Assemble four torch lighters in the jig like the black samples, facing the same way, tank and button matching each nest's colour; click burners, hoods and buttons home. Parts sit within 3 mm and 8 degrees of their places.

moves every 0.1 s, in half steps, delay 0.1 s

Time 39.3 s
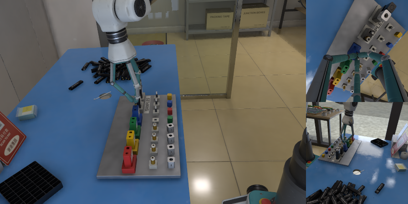C533 R480613428512599499599488501004t500494699i508505699m492505699e536527493

R501508497
R501512497
R501516497i493498498m507498498
R501522497
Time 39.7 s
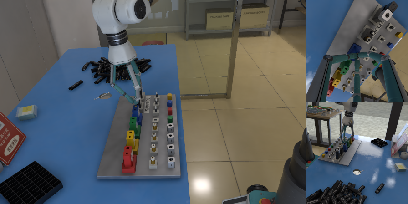C533 R480615428512599499599488501004t500494699i508505699m492505699e536527492

R502522499
hold
hold
hold
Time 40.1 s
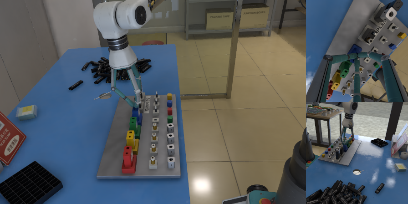C533 R480618428512599499599488501004t500494699i508505699m492505699e535529492

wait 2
Ri497499499m503499499
Rt500499500i500500501m500499500
Ri501501500m499501500
Rt500498500i501501500m499501500
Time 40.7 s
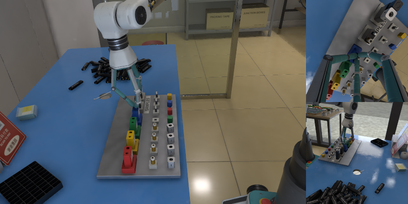C533 R480618428512599499599488501004t500494699i509505700m491505700e535529492

Rt500497500i502501499m498502499
Rt500496501i502501500m498502500
Rt500490501i504503500m495503500
Rt500489501i503502500m497501500
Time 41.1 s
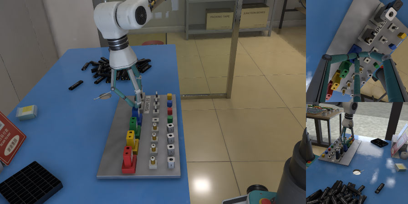C533 R480618428512599499599488501009t500492699i511506699m489507699e536529492

R501500497t500490501i502501500
Rt500497500
R504486499t500502500
R509468501501500502500e507480508
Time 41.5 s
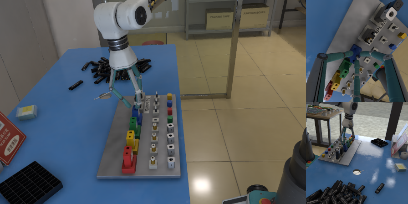C533 R480619428512599499599488501021t500481700i514508699m486508699e535529492

R524460506500502506500
R547470517502504510500
R568498528500506513500
R586528536501506515500
